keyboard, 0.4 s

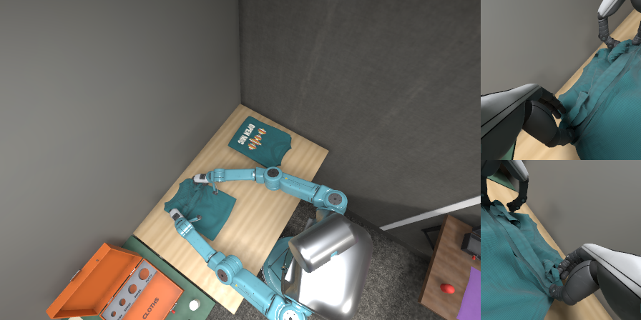R -258 1342 468, -14 99 3, -96 -14 24, 21, tips 16 31 123, 21 65 124, 4 69 125. L -366 1342 275, -10 99 9, 74 13 -66, 34, tips 15 -22 125, 21 -71 125, 4 -71 125. Base. Camera 1385, -2 91 42, 100 2 0

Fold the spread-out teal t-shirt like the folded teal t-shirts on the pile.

R> a2 r19 w1 j1 z13 L> a2 r19 w1 j1
